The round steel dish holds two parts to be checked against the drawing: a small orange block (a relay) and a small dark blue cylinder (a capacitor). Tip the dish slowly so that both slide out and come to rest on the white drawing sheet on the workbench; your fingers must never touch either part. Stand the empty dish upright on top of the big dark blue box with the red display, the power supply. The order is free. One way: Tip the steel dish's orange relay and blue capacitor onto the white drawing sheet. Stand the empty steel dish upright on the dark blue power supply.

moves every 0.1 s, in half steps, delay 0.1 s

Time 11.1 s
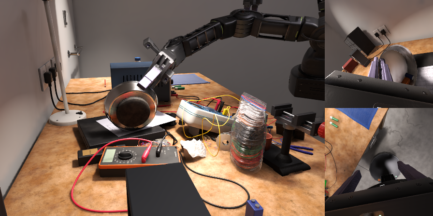C519 R604515578500600500553500585110e688441591 L488545412465521409449578537006e579509521

L500490515489500497500
L500490513489500499500
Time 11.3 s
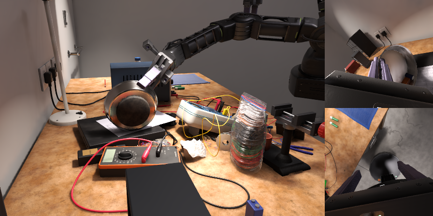C519 R604515578500600500553500585110e688441591 L488544413466517408450580533006e579511523

L500492513489500499500
L500494513489500497500
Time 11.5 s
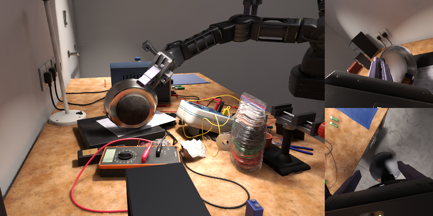C519 R604515578500600500553500585110e688441591 L487544415466514407451582530006e579513523

L500492513489500497500
L500494513489500497500
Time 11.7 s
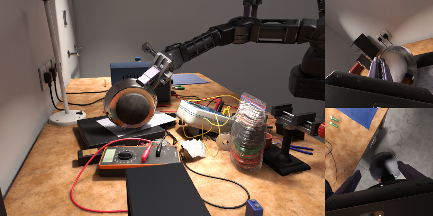C519 R604515578500600500553500585110e688441591 L487543416466511407452584527006e580515524

L500494513489500497500
L500492515487500498500
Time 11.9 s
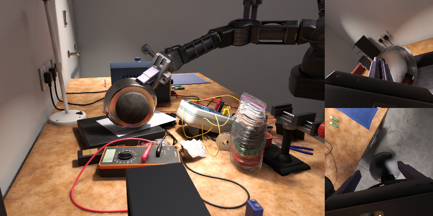C519 R604515578500600500553500585110e688441591 L487543417466507406453585523006e580517525

L500492515487500500500
L498494513489500499500
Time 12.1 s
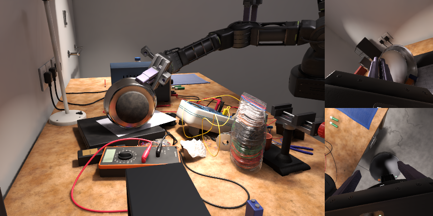C519 R604515578500600500553500585110e688441591 L486543419466503406454587519006e580520525

L500494513489500497500
L502494512489500497500
